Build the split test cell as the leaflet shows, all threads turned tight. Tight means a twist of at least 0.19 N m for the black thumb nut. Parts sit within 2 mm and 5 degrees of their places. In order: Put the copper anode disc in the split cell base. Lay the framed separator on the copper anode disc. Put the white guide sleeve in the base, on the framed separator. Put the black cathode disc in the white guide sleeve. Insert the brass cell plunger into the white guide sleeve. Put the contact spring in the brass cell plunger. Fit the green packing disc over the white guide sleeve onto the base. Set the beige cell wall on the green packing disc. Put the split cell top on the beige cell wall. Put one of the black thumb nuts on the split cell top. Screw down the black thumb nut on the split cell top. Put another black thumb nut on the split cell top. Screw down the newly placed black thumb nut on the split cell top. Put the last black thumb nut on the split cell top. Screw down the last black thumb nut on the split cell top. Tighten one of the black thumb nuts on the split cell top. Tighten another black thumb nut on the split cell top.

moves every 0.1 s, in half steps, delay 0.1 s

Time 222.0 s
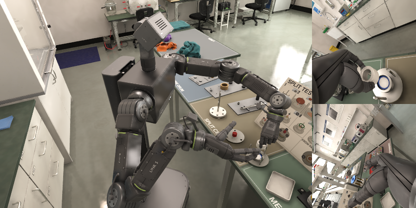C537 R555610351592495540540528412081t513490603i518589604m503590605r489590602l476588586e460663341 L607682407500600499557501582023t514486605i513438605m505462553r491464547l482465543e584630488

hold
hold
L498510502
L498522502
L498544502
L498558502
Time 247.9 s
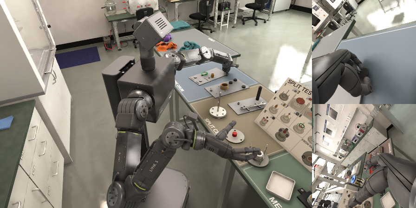C537 R555610352592495540540527412081t513490603i518589604m503590605r489590602l476588586e460663341 L629711616500600500464500407011t514478590i515445591m505463562r491466555l482467550e561638556

Lt501495499i501505499r500500498
Lm500500497r500500498l500500498
Lr500500498
Lt500495498i501505498m500500497r500500498l500500498
Lr500500498l501499498
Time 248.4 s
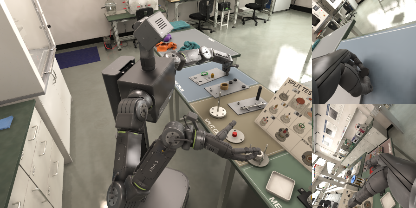C537 R555610352592495540540527412081t513490603i518589604m503590605r489590602l476588586e459663341 L629711616500600500464500407010t515477590i515446591m505463558r491466552l482467547e561638556

hold
Lt500496499m500500498r500500498l500500498
L498496500
L498494500m500500498r500499498l500500498
L496490499
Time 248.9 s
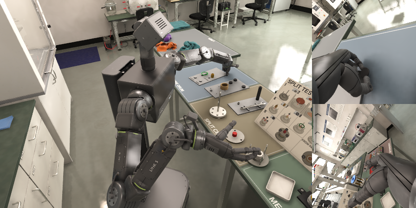C537 R555610352592495540540527412081t513490603i518589604m503590605r489590602l476588586e460663341 L629711616500600500464500407009t515476590i515446591m505463555r492466549l482466544e561638556

L490484498
L484482499m500499499r500499499l500499500
L474482498
L470486497
L466488497
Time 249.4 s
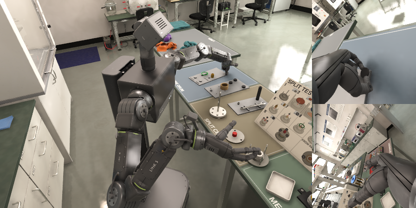C537 R555609352592495540540527412081t513490603i518589604m503590605r489590602l476588586e459663341 L626708616500600501464501407010t515476590i515446591m505462553r492464548l482465543e556632561

L470490497
L476492496
L484494497
hold
hold
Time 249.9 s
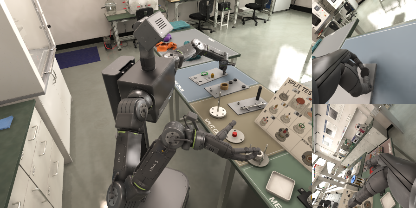C537 R555610352592495540540527412081t513490603i518589604m503590605r489590602l476588586e460663341 L621707615500600501464501407010t515476590i515446591m505462553r492464548l482465543e551629566

hold
L498488500
L497478495
L495462481500508500500
L492454462500516500500
L491452430500532500500
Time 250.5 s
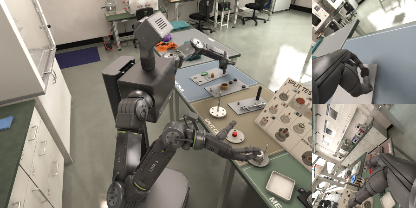C537 R555610352592495540540527412081t513490603i518589604m503590605r489590602l476588586e460663341 L621704614500600500462500407010t515476590i515446591m505462553r492464548l482465543e547626569

L488456401500546500500
L485460378500556500500e416490533
L485462368498562500500e423498528
L483464364498562500500e434502522
L483466364498564500500e447502516
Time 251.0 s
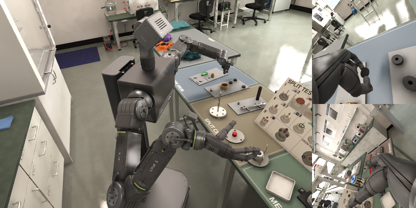C537 R555610352592495540540527412081t513490603i518589604m503590605r489590602l476588586e460663341 L619695592500600501433501426010t515477590i515446591m505462553r492464548l482465543e531624576

L483468364498564500500
L483468364498564502500
L482468363498564502500
L482468363498564502500
L483468364498564500500
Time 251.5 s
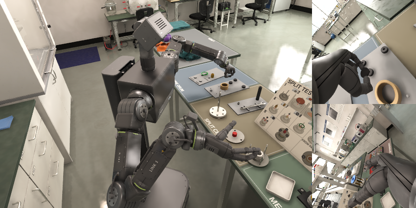C537 R555610352592495540540527412081t513490603i518589604m503590605r489590602l476588586e460663341 L616689564500600501407501462010t515477590i515446591m505462553r492464548l482465543e524623577

L483468364498564502500e504498499
L488472362498564502500e517502497
L494476361498564502500e536502492
L504484361498564502500e553500486
L512492360498564500500e568500479
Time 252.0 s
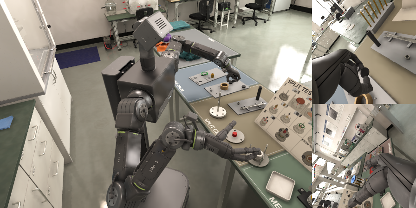C537 R555610352592495540540527412081t513490603i518589604m503590605r489590602l476588586e460663341 L614683536500600501400500506010t515476590i515446591m505462553r492464548l482465543e529623576

L516496361498564500500
L518498361498564500500
L514498361500564500500
L506500359500564500500
L496500360500564500500
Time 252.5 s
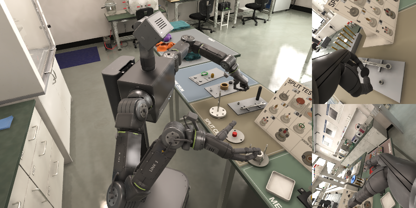C537 R555610352592495540540527412081t513490603i518589604m503590605r489590602l476588586e459663341 L617682508500600501413500550010t515476590i515446591m505462553r492464548l482465543e546623569

L488500360498564502500
L482498361498564502500
L478498363498564500500
L469498363498562500500
L461500366498562500500e575498423
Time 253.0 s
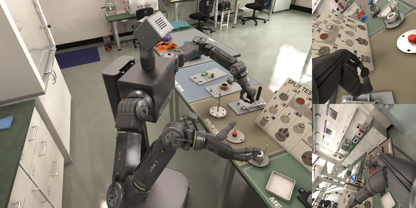C537 R555610352592495540540527412081t513490603i518589604m503590605r489590602l476588586e459663341 L615682479500600501445500584010t515476590i515446591m505462553r492464548l482465543e563623557

L452498369498562500500
L448498372500564500500
L446498372500564500500
L450502372500562500500
L466506371498562500500
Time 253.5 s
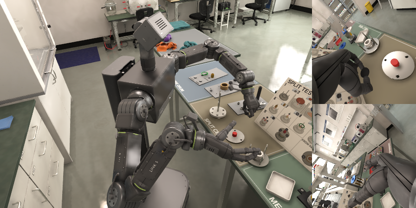C537 R555610352592495540540527412081t513490603i518589604m503590605r489590602l476588586e460663341 L605682451500600501488499599010t515476590i515446591m505462553r492464548l482465543e576624539

L484510372498562500500
L505514369498562500500e544530353
L517518369498562500500e535532333
L521518370498560500500
L522516378498556500500
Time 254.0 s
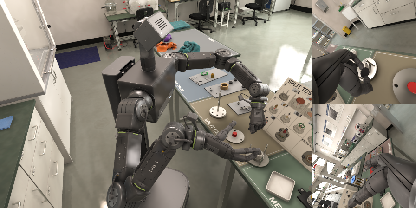C537 R555610351592495540540527412081t513490603i518589604m503590605r489590602l476588586e459663341 L604685424500600501532499595010t515476590i515446591m505462553r492464548l482465543e585630508

L516514401498546500500
L511510431498534498500
L506506462
L502500486500508498500
hold
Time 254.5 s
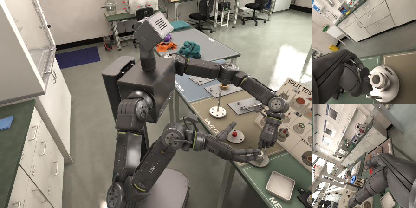C537 R555610351592495540540528412081t513490603i518589604m503590605r489590602l476588586e459663341 L607688406499600500557500582010t515476590i515446591m505462553r492464548l482465543e583634485

hold
hold
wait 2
L499498504
L501500508
hold
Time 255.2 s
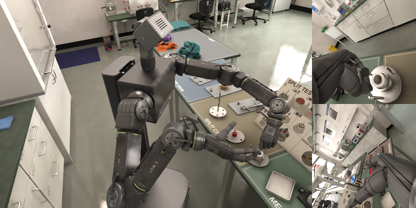C537 R555610351592495540540528412081t513490603i518589604m503590605r489590602l476588586e459663341 L607688406500600500557500582010t515476590i515446591m505462553r492464548l482465543e583634485

hold
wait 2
L497506504
L497514504
L497528504
L499540504498500498500
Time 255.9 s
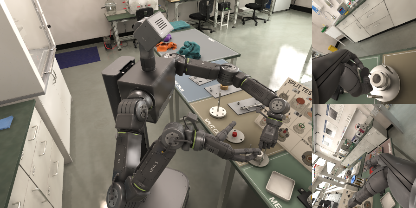C537 R555610351592495540540528412081t513490603i518589604m503590605r489590602l476588586e459663341 L607689407500600500557500582010t515476590i515446591m505462553r492464548l482465543e582635485

L499544504
L498540502
L498530502
L498518502
L497508504
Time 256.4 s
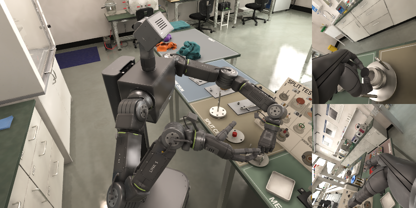C537 R555610351592495540540528412081t513490603i518589604m503590605r489590602l476588586e459663341 L607697407500600500557500582010t515476590i515446591m505462553r492464548l482465543e581639484

L497504504
hold
hold
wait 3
L500500502
L500502502
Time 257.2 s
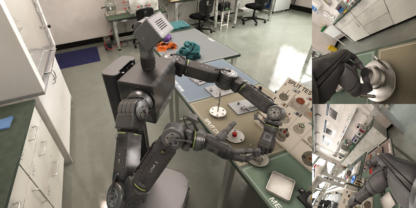C537 R555610351592495540540528412081t513490603i518589604m503590605r489590602l476588586e459663341 L607698407501600500557500582010t515476590i515446591m505462553r492464548l482465543e581640484

L500504502500500502500
L498506502
L498506502
hold
hold
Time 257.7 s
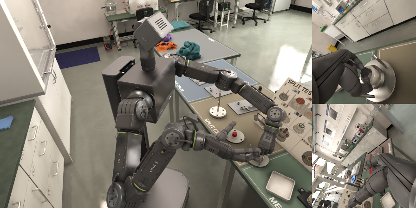C537 R555610351592495540540528412081t513490603i518589604m503590605r489590602l476588586e459663341 L607700407500600500557500582010t515476590i515446591m505462553r492464548l482465543e581641483

hold
Lt501497499
Lt500499500i500502500
Lt500501500i500499500
hold
Lt499502499i500498499
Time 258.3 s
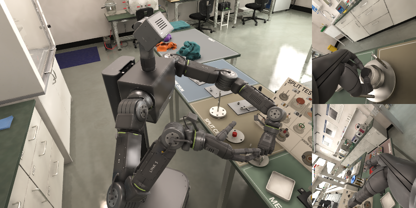C537 R555610351592495540540528412081t513490603i518589604m503590605r489590602l476588586e459663341 L607700406500600500557500582012t515478591i515444592m505462553r492464548l482465543e581641483

Lt499503500i500498500
Lt499505500i499495500m500500501r500500501l500500501
Lt500503500m500501504r500501504l500501503
Lm500500505r500501503
Lm500500505r500502503l501502503
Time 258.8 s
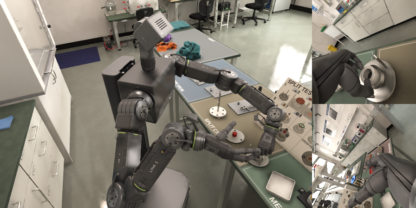C537 R555610351592495540540527412081t513490603i518589604m503590605r489590602l476588586e459663341 L607700406500600500557500582019t514482590i514439592m505463557r492465551l482466546e581641483

Lm500500505r500502503l501501503
Lm500501504l501501502
Lr500500502
Ll500500502
hold
L499496504r500500501
L499490504
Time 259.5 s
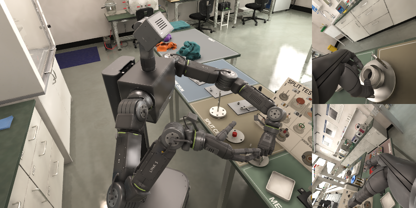C537 R555610351592495540540528412081t513490603i518589604m503590605r489590602l476588586e459663341 L607700406500600500557500582018t514482590i514439592m505464562r492467554l482467550e581641483

L499474504r500499501e506480503
L497456504
L497436504
L499426504
L499432504
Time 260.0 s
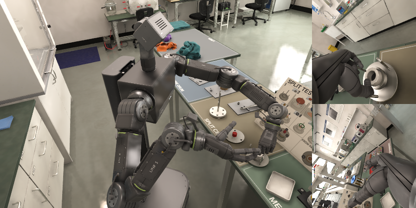C537 R555610351592495540540528412081t513490603i518589604m503590605r489590602l476588586e459663341 L607692407500600500557500582018t514482590i514439592m505464562r492466555l482467550e582635485

L497448504
L497468504
hold
hold
hold
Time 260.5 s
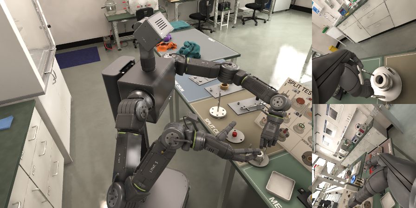C537 R555610351592495540540528412081t513490603i518589604m503590605r489590602l476588586e459663341 L607684407500600500557500582018t514482590i514439592m505464562r492466555l482467550e583632486

hold
Lt500500501i500499502
Lt500504507i498493508
Lt500514513i498483513
Lt499524512i499478510
Lt499523505i501483503
Li501490499
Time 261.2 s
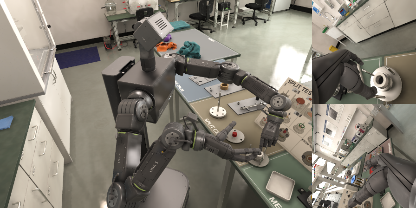C537 R555610351592495540540528412081t513490603i518589604m503590605r489590602l476588586e459663341 L607684407500600500557500582053t513504605i512414605m505464562r492466555l482467550e583632486

hold
hold
hold
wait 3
L497498520500496500500t499489501i500505501
L498498540500490500500t499484501i500511501
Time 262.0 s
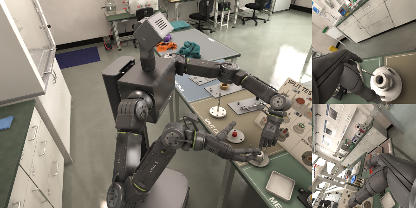C537 R555610351592495540540528412081t513490603i518589604m503590605r489590602l476588586e459663341 L607684407500600500557500582057t513508604i513412604m505464562r492466555l482467550e583632487

L495498578500480500500t500485501i500511501e513490597
L493498608500470500500t500487500i500512500
L491498634500464500500t500493500i500513500
L489498644500460500500t500494500i500512500
L488500648500460500500t500496500i500505500
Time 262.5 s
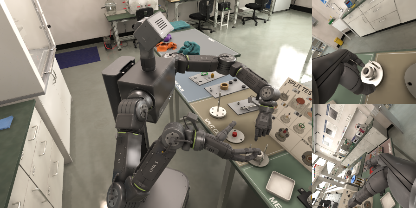C537 R555610352591495540540527412081t513490603i518589604m503590605r489590602l476588586e459663341 L607684428501600500539500592028t512489604i513433605m505464562r492466555l482467550e584630514

L488500648500460502500i500503500e458484649
L488500648500460502500t500498500i500502500e444480645
L490498648500458502500i500504500
L490500648500458500500t501493499i501509499m500500498r500500498l500500498
L490500648502460500500t500499500i500501500m500499500r500501500l501500500
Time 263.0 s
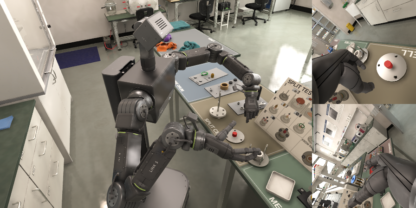C537 R555610352591495540540527412081t513490603i518589604m503590605r489590602l476588586e459663341 L605684458501600499510501599021t513485604i513439605m505464562r492466555l482467550e572627545

L488500648502460500500i500497500m500500501r500500501l500500501
L489498646502460502500l500500501
L489500646500460502500
L491500646500460502500
L491500646502460500500
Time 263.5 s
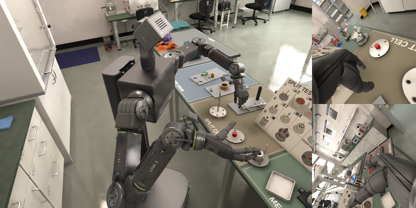C537 R555610352591495540540527412081t513490603i518589604m503590605r489590602l476588586e459663341 L603684489500600499481501598022t513485604i513436605m505464563r492466556l482467550e552624566

L491498646502460500500
L489498644502458500500
L489498644500458500500e400488541
L489500644502460500500e405492533
L491500646502460500500
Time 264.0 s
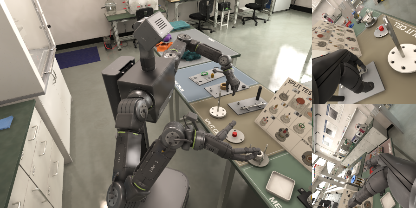C537 R555610352591495540540527412081t513490603i518589604m503590605r489590602l476588586e460663341 L602684519501600500453501588022t513485604i513436605m505464563r492466556l482467550e530621576

L491498646502460500500
L489500646500460500500
L489500644500460500500
L489502644502460500500
L489506644502460500500e453504505
